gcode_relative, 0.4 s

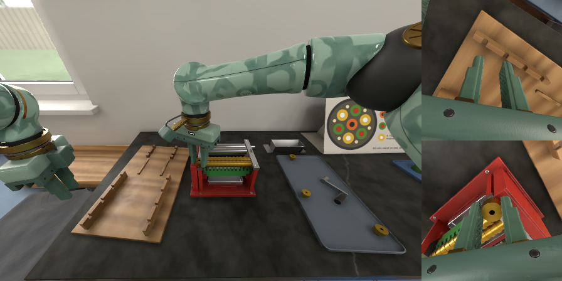R 477 30 1068, 0 0 -100, 46 89 0, 23. L 388 341 1061, 0 1 -100, 97 26 0, 22. Base. Head -1 34. Camera 170 -1 1350, 83 -1 -56, -1 -100 0

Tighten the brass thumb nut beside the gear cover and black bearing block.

T1 G91 G1 X0.4 Y0.1 Z-0.1 A0.1 B0.0 C-17.8 S13.4
